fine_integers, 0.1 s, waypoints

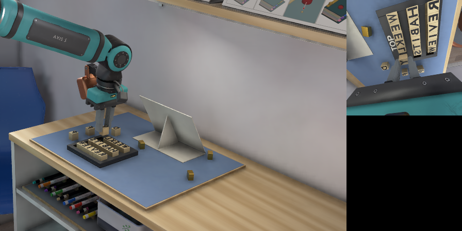R 625 -24 847, 0 13 -99, -100 4 0, 21. Camera -392 -1174 1490, 70 61 -36, 68 -73 7
62482,-2426,84673,-21124,21927,1388,2074

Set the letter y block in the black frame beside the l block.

62505,-2437,82854,-21016,22082,1481,0
